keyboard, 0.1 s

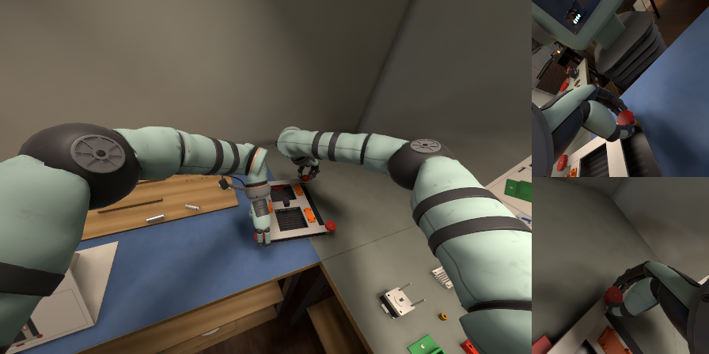R 169 435 495, 0 100 0, 92 0 39, 25, tips 13 20 104, 20 58 106, 6 57 105. L 1 436 251, 0 100 0, -36 0 93, 24, tips 12 -21 104, 20 -58 105, 5 -58 105. Base. Head -12 30. Camera 482, 3 67 75, 100 -4 0

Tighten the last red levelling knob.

R> x15 L> x15
